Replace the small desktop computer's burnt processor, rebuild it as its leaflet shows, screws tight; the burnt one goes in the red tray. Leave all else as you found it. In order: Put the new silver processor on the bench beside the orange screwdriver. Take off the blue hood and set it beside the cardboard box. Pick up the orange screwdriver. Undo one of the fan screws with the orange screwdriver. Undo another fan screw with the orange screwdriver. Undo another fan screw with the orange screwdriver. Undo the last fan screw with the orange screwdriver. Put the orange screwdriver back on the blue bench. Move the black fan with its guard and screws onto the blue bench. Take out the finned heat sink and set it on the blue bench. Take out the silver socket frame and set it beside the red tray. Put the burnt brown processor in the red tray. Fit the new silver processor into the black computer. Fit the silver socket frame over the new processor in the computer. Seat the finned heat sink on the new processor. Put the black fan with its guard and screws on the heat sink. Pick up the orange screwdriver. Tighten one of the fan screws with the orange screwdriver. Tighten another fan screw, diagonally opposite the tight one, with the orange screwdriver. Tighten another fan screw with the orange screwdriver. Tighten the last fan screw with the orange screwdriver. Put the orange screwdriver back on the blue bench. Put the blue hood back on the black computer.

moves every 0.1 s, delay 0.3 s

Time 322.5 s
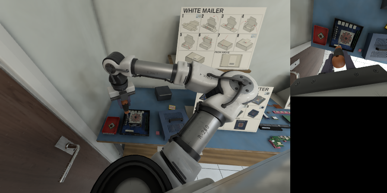C545 R474600329500600500595500532031e559547299 E484545

R501502500500561500500e502499498
R501502500500561500500e501502500
R501502499500561500500
R501502499501557500500e498482490
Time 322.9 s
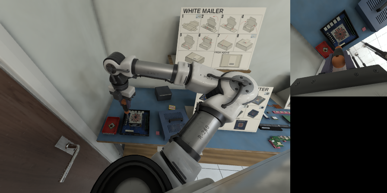C545 R475600329500600500586500448031e559547299 E484545

R500502499501537500500
R500502500500515500500
hold
R500502500500501500500
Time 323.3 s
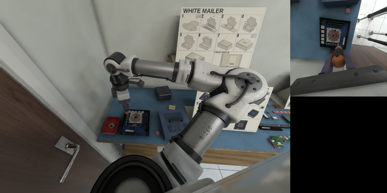C545 R475600329500600500521500402031e559544297 E484545

R500502500
hold
R500499501
R500495500500496500500
